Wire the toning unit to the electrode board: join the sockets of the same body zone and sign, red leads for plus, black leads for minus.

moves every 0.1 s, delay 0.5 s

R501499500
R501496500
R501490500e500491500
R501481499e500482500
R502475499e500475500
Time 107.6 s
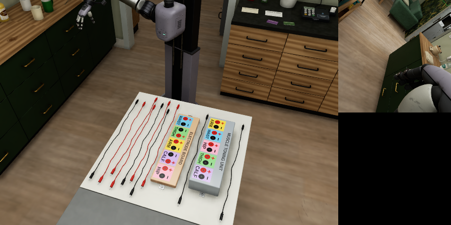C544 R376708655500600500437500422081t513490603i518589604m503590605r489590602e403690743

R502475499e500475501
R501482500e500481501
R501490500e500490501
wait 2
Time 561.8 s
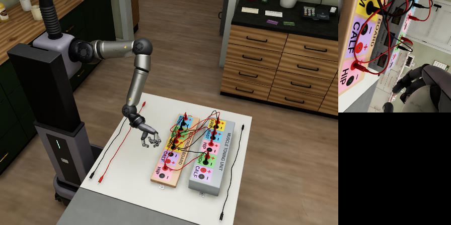C544 R476759463503556417600498501010t514524591i514555592m506536562r492534555e468678543

R440521477508510499500
R440522477508510500500
R441523478508509500500
R442526478507509500500
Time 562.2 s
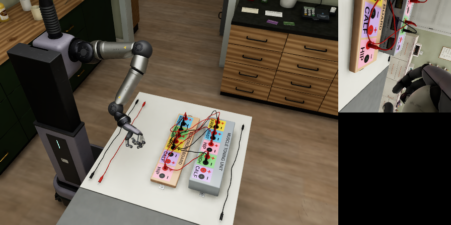C544 R457758458493564423599497489010t514524591i514555592m506536562r492534555e468680541

R448529481506508499500e477547471
R459534485505506499500e477539475
R472534491503504500500
R484531496
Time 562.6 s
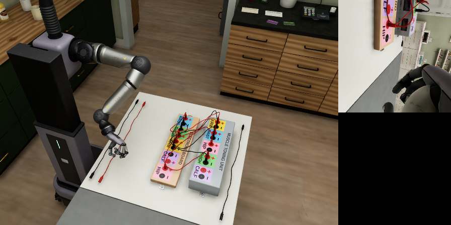C544 R438766450486571431597498478010t514524591i514555592m506536562r492534555e466693530

R493523499
R498514501500501500500
hold
hold
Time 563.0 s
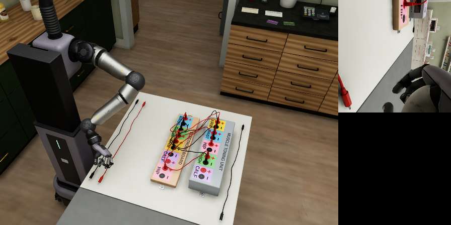C544 R422776444481576438595499470010t514524591i514555592m506536562r492534555e459709520

hold
hold
R499507498
R499515496500499500500
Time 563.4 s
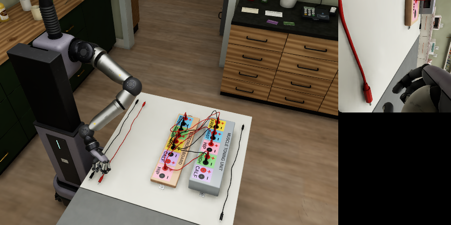C544 R419783443480576439595500468010t514524591i514555592m506536562r492534555e455715518

R499521495
R499521496
R499518498
R500514500
R499510501
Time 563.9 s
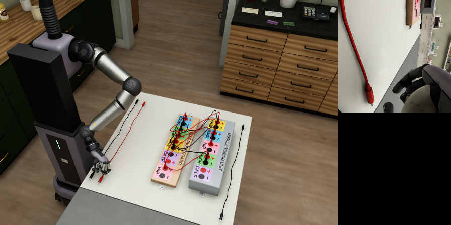C544 R419785443479576439595500468010t514524591i514555592m506536562r492534555e455715518

R499507501
R500504501500499499500
R500502501
hold
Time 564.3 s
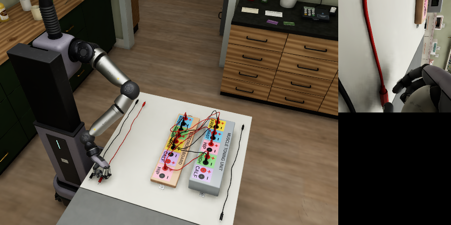C544 R419792441480576439595500469010t514524591i514555592m506536562r492534555e452720516

R499500501500500500500
Rt501500499
Rt501505500i501495500
hold
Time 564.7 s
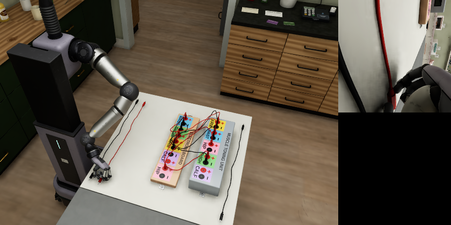C544 R419794441480576439595500469010t514524591i514555592m506536562r492534555e451721516

Ri501495500
Ri500494500
Ri500495500
Rt501501498i501496498
Rt502512492i503488491m500500498r500500498
Rt503520486i505481484m500500497
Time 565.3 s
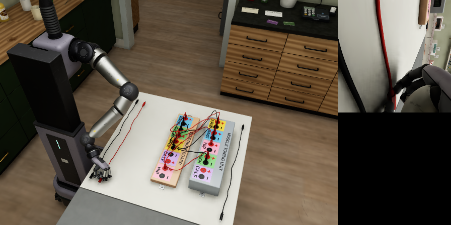C544 R419794441481577439595500470005t514527591i515552592m506536562r492534555e451722516

Rt503523484i505479483r500500497
Rt503524484i505478483m500500497
Rr500500498
Ri505477482m500500497r500500498
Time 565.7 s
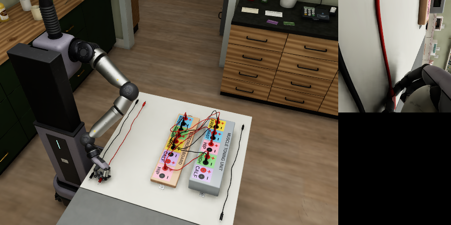C544 R419794441481577439595500470003t515527591i515549592m506536562r492534555e451722516

Rr500500498
hold
R500499501t503524483i505477481m500500497r500500498
R500493501
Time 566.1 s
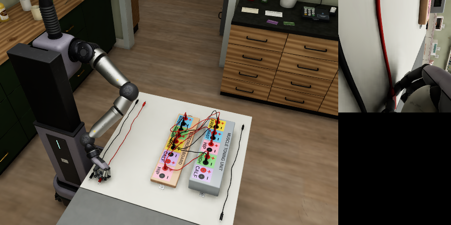C544 R419794441481577439595500470001t515528590i516549591m506537559r492534553e451722516

R500484501
R504470503t503523484i505478482m500501498r500501498
R511459507t503519487i504482486
R521454513t502515491i503485490m500501498r500501498
R529453519t501511493i502488492r500501499
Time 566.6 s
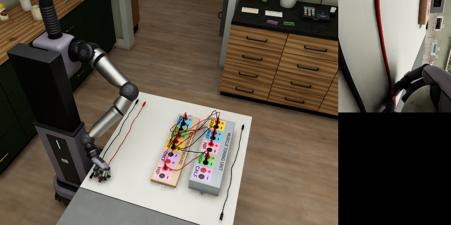C544 R419794441481577439595500470001t515529591i516548592m506537556r492534550e451722516

R536455523r500501499
R538458524r500501500
R534465522
R528472519
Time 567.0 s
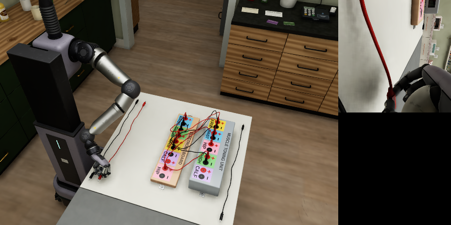C544 R420787442481577439595500470002t514529591i516548592m506537553r492534548e454717517

R518482513t503510495m500500501
hold
hold
hold
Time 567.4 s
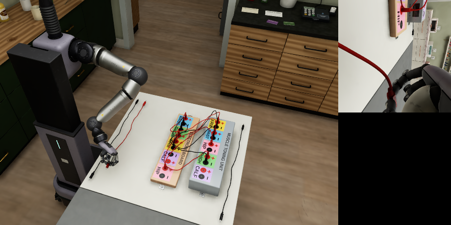C544 R431772448481576439595500470001t514529589i518548592m506538552r492536546e463702525

hold
B499500500
B493498500
B482495501
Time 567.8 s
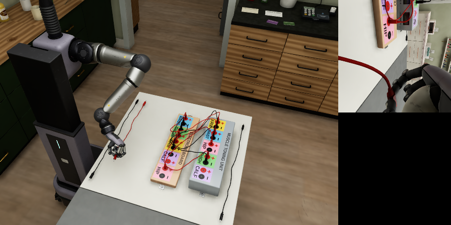C544 R439765453481577439595500469001t514529589i518548592m506538552r492536547e466691531

B470492501
Rt503510496 B458490501
B449487501
B443485501
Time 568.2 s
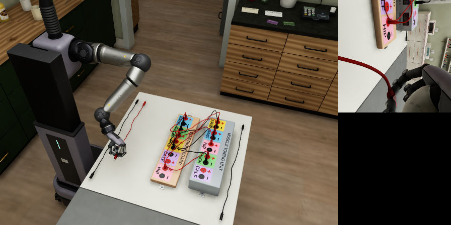C544 R439765453481577439595500469001t514529589i518548592m506538552r492536547e466691531

B439484501
B438484502
Rt503511495 B441485502
B446486501
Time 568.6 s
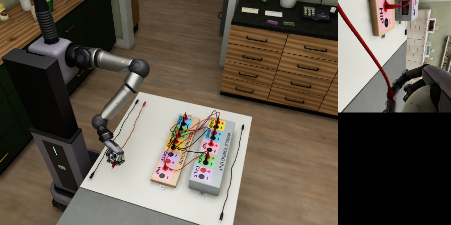C544 R438765439481576438595500470002t514529590i518548592m506538552r492536547e465691519

B454488501
B463491501
B474494501
B487497500
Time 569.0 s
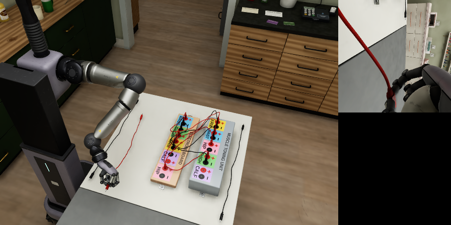C544 R435765411481577439595500470002t514528590i518548592m506538552r492536547e462691493

hold
hold
Rt504511495i501488491
hold
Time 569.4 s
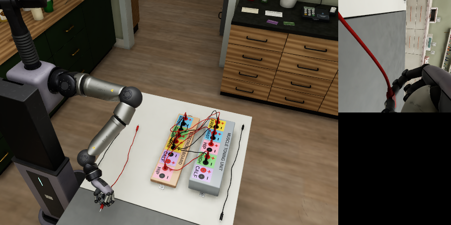C544 R433765392481577439596500470002t515528590i518548592m506538552r492536547e460691472

hold
Ri502490494
hold
hold
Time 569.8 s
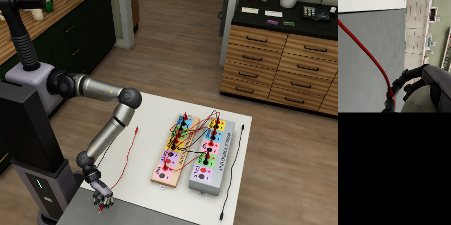C544 R433765391481576438596500470002t515528590i518548592m506538552r492536547e460691469

hold
R501499502t498511494i500489493
R509496506502500499500
R519492512505500498500
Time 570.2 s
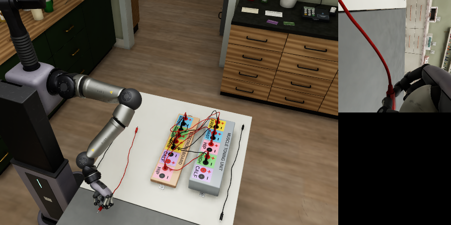C544 R433765390481577439596500470002t519528590i516547591m506538552r492536547e460691469

R533488519509501497500
R543484525512501495500
R549482528515501494500
R551481529517501494500e496461524
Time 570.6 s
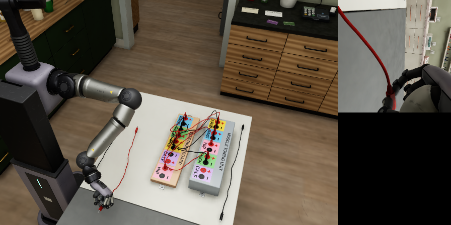C544 R433765391481577439596500470002t518528590i518547591m506538552r492536547e460691469

R550482528519501493500
R549482528520501493500t501513494i500488492
R547483527521501492500t501512494
R546483526521501492500i500489493
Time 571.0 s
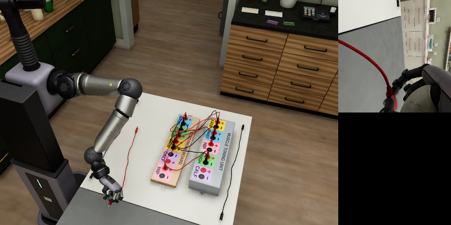C544 R444762397484583447595499470002t517528590i518547591m506538552r492536547e460682474

R544483525521501492500
R544484524521501492500e491482499
R543485524521501492500e492487497
R543486524522501492500t501513494i501488493e494491496
